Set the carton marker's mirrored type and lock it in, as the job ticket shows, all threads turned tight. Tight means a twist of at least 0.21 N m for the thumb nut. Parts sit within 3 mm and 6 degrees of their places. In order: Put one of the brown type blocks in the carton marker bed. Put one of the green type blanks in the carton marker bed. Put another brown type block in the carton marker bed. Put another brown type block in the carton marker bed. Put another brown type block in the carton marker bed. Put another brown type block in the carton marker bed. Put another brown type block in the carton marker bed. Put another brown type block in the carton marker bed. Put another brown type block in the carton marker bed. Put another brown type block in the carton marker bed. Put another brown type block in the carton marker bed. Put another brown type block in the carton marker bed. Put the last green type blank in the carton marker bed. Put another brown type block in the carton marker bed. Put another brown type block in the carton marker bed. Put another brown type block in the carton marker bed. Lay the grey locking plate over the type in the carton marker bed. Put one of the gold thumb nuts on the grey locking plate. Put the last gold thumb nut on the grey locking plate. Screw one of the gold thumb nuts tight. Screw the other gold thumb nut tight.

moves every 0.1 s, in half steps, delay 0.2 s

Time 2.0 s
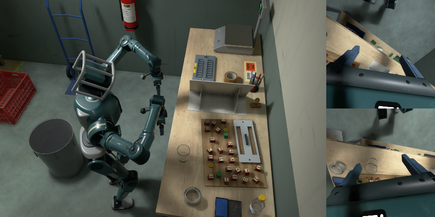C550 R486829491499600500477500597110e464787421 L481827566500600500476500597110e436781625

hold
L507496507496500499500
L517492519492500497500
L534484540485500493500
L551476558475500490500
L563470572470500487500
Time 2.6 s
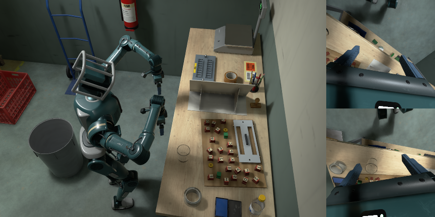C550 R486829491499600500477500597110e464787421 L484826568501600496476504597110e435781626

L570468577468500486500
L569466579468500486500e485528528
L570466577468500486500e493524519
L569464579466500486500e502522511
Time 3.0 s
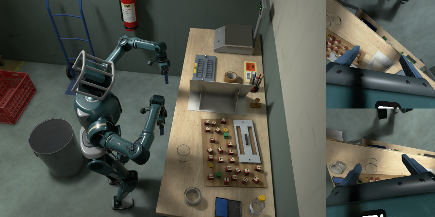C550 R486829491499600500477500597110e464787421 L497820583510596474478527594110e431788635

L569464579466500486500
L569466579468498486500
L565466572472498487500
L554470560475500490500
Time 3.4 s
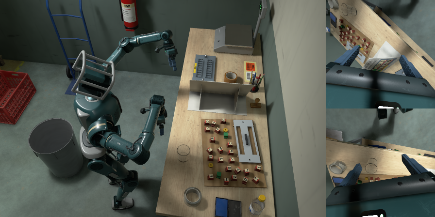C550 R486829491499600500477500597110e464787421 L511812600519586452482551584110e431793637

L539478543481500491500
L526488527489500494500
hold
hold
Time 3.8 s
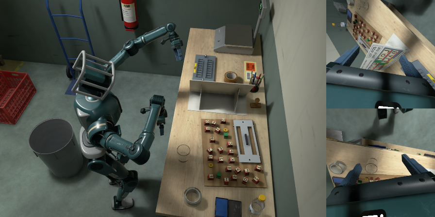C550 R486829491499600500477500597110e464787421 L520807611525576439485565575110e439795631

hold
hold
R500496500 L500494500
R500484500e500484500 L500482500e498480500
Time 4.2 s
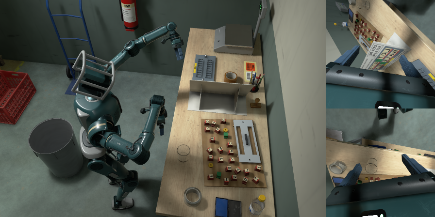C550 R486829491499600500477500597110e464787421 L522806612526574438486566574110e441795629

R500466500e500466500 L500466500e498462502
R500452500e500452500 L500452500e500450500
R500446500e500450502 L500446500e503448494
R500444500e500452502 L500444500e503450492
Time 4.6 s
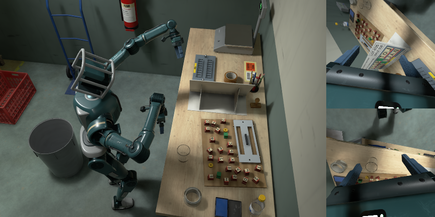C550 R486826491499600500477500597110e464784421 L522803612526574438486566574110e441791628

R500450500e500454500 L500450500e503452496
R500458500e500456500 L500458500e500456500
R500468500e500458498 L500466500e497462508
R500480500e500472498 L500480500e494476511
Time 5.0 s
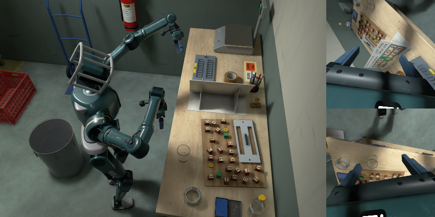C550 R486814491499600500477500597110e464773421 L522791612526574438486566574110e441780627

hold
hold
hold
hold
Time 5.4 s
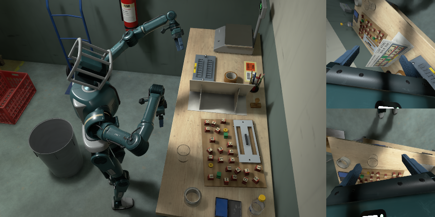C550 R486810491499600500477500597110e464767421 L522787612526574438486566574110e441775629

hold
B501500498
B502500492
B504499484
B506498477
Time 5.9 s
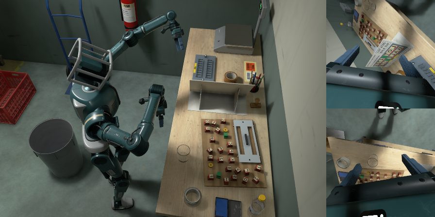C550 R486810491499600500477500597110e464768421 L522787612526574438486566574110e441775629

B508498469
B509498462
B511497455
B513496449
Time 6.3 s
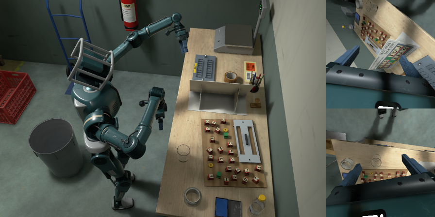C550 R486810484499600500483500599110e460768416 L530787604522574437491566575110e450775625

B515496443
B516496437
B517495432
L500500500 B518495428
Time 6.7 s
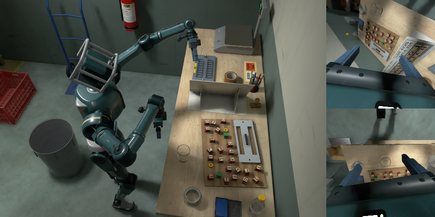C550 R485810470499600500498500600110e449768406 L545787582512574434502566575110e470775614

B519494423
B520494419
B521494417
B521494416
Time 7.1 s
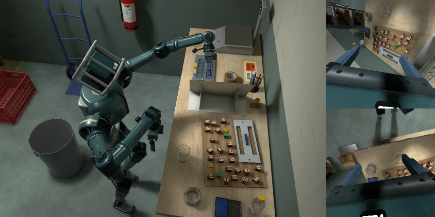C550 R480810450499600500518500598110e432768395 L562787547498574433517566573110e495775595

B522493414
B522493412
B522494413
B521494414
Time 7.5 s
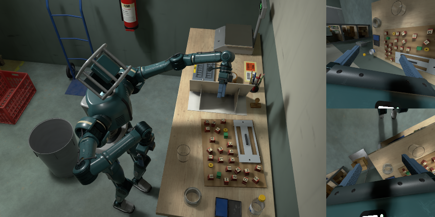C550 R471810431499600500539500592110e408768387 L572787508484574435532566568110e519775565

B521494416
B521493417
B521494419
B520494423
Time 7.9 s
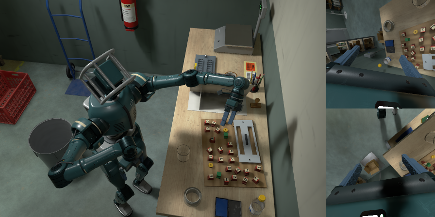C550 R453810410500600500563500577110e383768385 L571787455466574442550566556110e535775529

B518495426
B517495430
B516495435
B515496440
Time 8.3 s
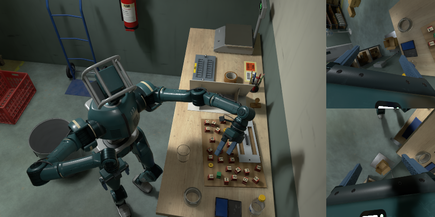C550 R434810397500600501579500561110e361768388 L560787414454574451562566543110e541775494

B513497448
B512497453
B511497459
B509498466
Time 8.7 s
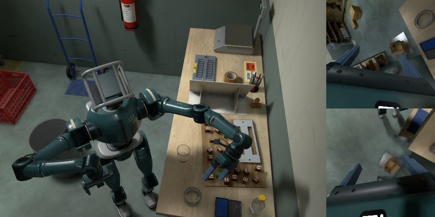C550 R418810390500600501589500546110e345768394 L544787385446574460568566532110e540775467

B507498474
B504499481
B503499489
hold
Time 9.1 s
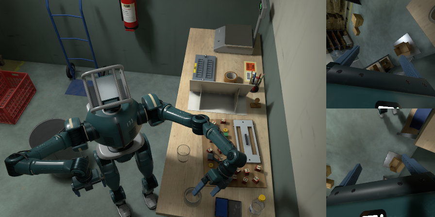C550 R409810387500600501593500537110e336768399 L534787370443575466571566525110e538775452

hold
hold
hold
hold
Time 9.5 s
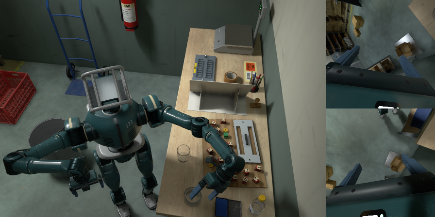C550 R406810387500600501594500535110e334768400 L531787366442574467572566523110e537775449

hold
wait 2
E504500
E522502
E552504
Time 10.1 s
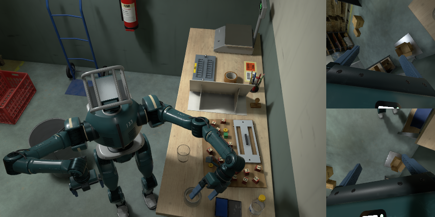C550 R406810387500600501594500535110e334768400 L531787366442574467571566523110e537775449

E587507
E617509
E635510
E639510
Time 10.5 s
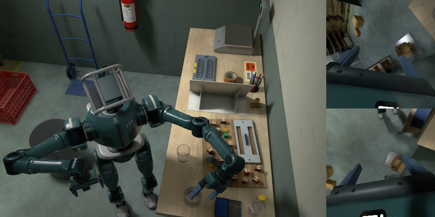C550 R406810387500600501594500535110e334768400 L531787366442574467571566523110e537775449

E628509
E603507
E566505
hold
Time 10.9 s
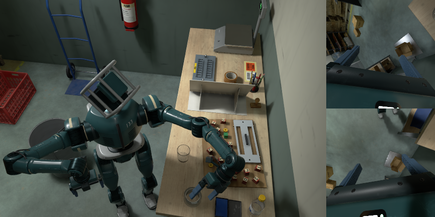C550 R406810387500600501594500535110e334768400 L531787366442574467571566523110e537775449

hold
hold
hold
hold
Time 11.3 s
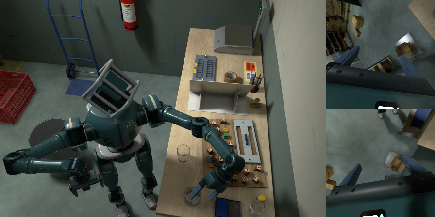C550 R406810387500600501594500535110e334768400 L531787366442574467572566523110e537775449

hold
L509510510504496499460
L522524522510492499460
L542544539516486497460
L555558552520480496460
L564566561523476494460
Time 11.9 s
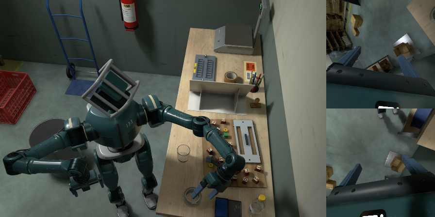C550 R406810387500600501594500535110e334768400 L532788367443575467571565525102e540776451

L565568565526474496460
L567570564525474494467e534518558
L567570564523472494500
L568568566523472493500
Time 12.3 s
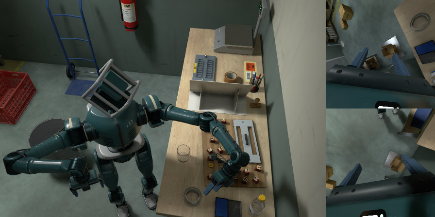C550 R406810387500600501594500535110e334768400 L546802380451582472567556548062e549781463

L568570566523472493500
L567572564523472493500
L567570564520470491500
L567570564520470491500e513514546
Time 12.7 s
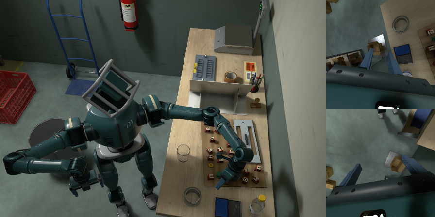C550 R406810387500600501594500535110e334768400 L560817394460589477557544569038e555786474

L568570566518470490500
L567568564518470490500
L567570564518470490500
L570570566518468490500
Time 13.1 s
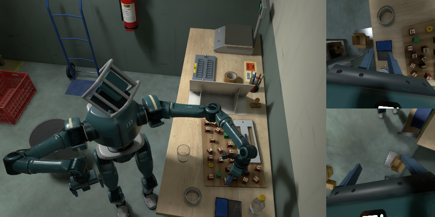C550 R406810387500600501594500535110e334768400 L574832408470594483542529586038e558789484

L569568564515468489500
L569568564515468487500
L568568566515468487500
L568568566513468487500
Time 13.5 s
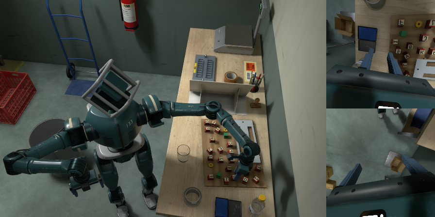C550 R406810387500600501594500535110e334768400 L588846421480597489523516596038e560794491

L568568566510468486500e501508516
L565564563510470486500e502510512
L560556556508472487500e501512504
L548546543507478489500
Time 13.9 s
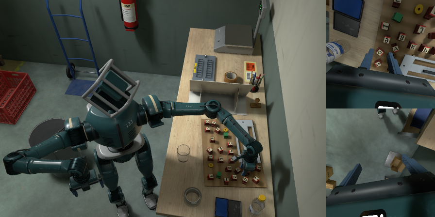C550 R406810387500600501594500535110e334768400 L602861435491600495501505600038e560797496

L533532529506484492500
L515518514
L504510505
L500504500
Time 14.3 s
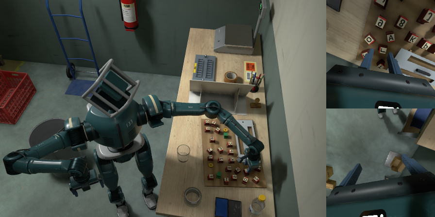C550 R406810387500600501594500535110e334768400 L612871445499600500485500599038e560799496

hold
hold
L503518503
L506536506
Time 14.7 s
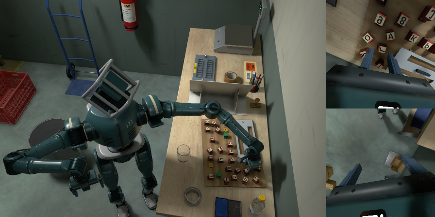C550 R406810387500600501594500535110e334768400 L613872446500600500484500599038e560800496

L508554510
L508558510500498500500
L504550505
L503534501
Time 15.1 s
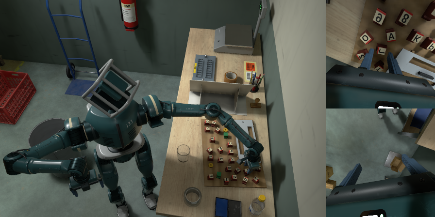C550 R406810387500600501594500535110e334768400 L614877447500600500484500599038e560802494

L500518500
hold
hold
L500498500500500500462
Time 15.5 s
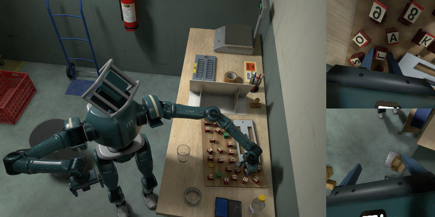C550 R406810387500600501594500535110e334768400 L615886448500600500483500599038e560806492

L500500500
hold
hold
hold
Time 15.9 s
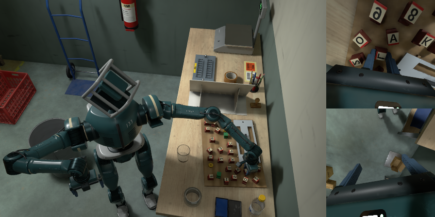C550 R406810387500600501594500535110e334768400 L614886448500600500483500599029e560806492

hold
L500484500
L500464500
L502434499500502500500
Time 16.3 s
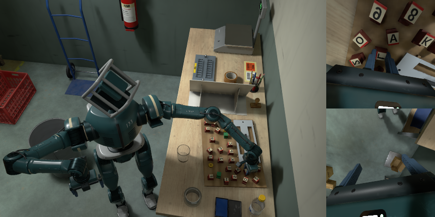C550 R406810387500600501594500535110e334768400 L614886448500600500483500599025e560806492

L501412497500504500500
L498398488500512500500
Re502500499 L498396480500522500500e500464500
L497394472500532500500
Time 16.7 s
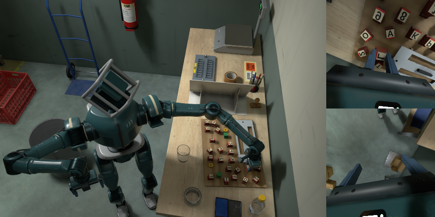C550 R406810387500600501594500535110e334768400 L615871447500600500485500599025e560801496

L496396468500536500500
L496402468500536500500
L496410470500534500500
L497432478502526499500
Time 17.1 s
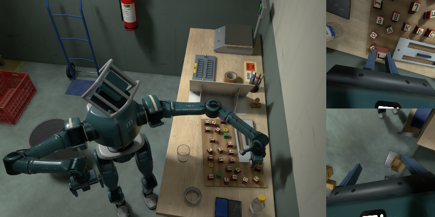C550 R406810387500600501594500535110e334768400 L614850441500600500508500600025e560795494

L499454484502518499500
L499478492
hold
hold
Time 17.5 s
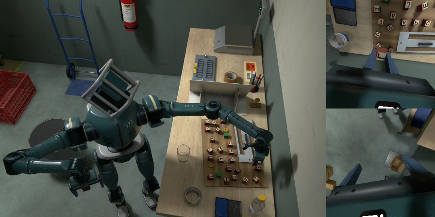C550 R406810387500600501594500535110e334768400 L613837437500600500525500597025e559790488

hold
B498502504
B492507516
B484514532
B475521548
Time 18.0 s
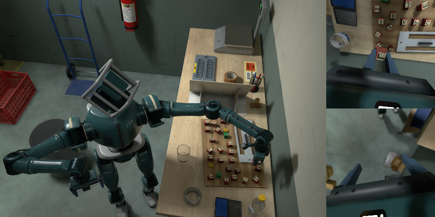C550 R406810387500600501594500535110e334768400 L613836437500600500525500597025e559790488

B468527560
B464530568
B463530570
B465529568
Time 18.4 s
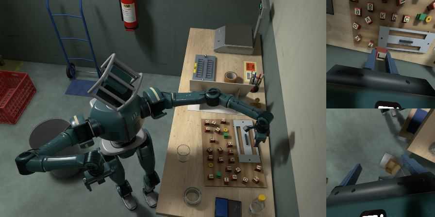C550 R423810397500600501588500547110e350768401 L623837473500600501512499599025e562790517

B469526561
B475521550
B482515535
B491508518
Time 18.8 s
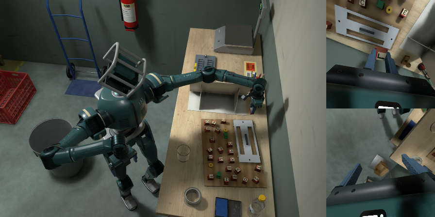C550 R447810417499600500578500563110e375768406 L628837531500600500493500600025e559790561

hold
hold
hold
hold
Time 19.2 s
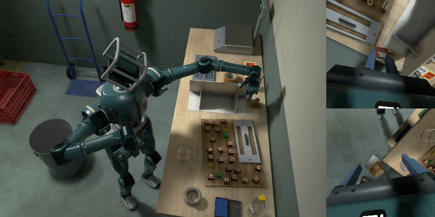C550 R454810425499600500573500568110e382768409 L626836551500600500486500599025e557790576

hold
hold
hold
hold
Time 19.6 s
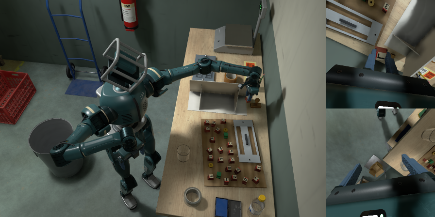C550 R454810424499600500573500568110e382768409 L626836549500600500486500599025e557790575

hold
L485494507500504500500
L467486512500510500500
L442474522500516500500
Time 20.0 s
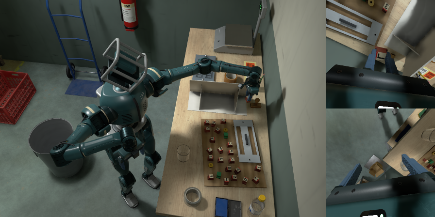C550 R454810424500600500573500568110e382768409 L626836549500600500486500599025e557790576

L424468530500520500500
L411462535500524500500
L405460537500526502500
L403460539500526502500
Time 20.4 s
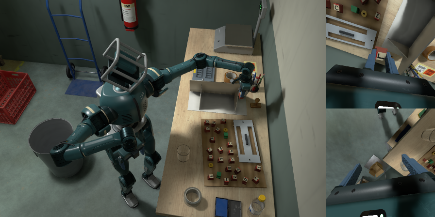C550 R454810424499600501573500568110e382768409 L616832553501600501497499600025e552791590

L407462537500526502500
L432474527500520502500
L461486515500512504500
L477492508500506504500e491502509
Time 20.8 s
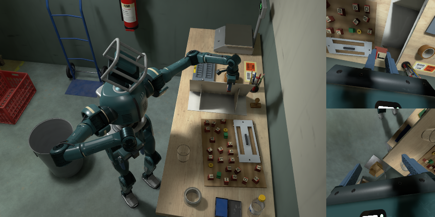C550 R454810424499600501573500568110e382768409 L594823562501600500517500598025e542798605

Re500496502 L481492507500506502500e487490515
L479492508500506500500e485488515
Re500500502 L477492510502508500500e483486517
L477488510e483488517
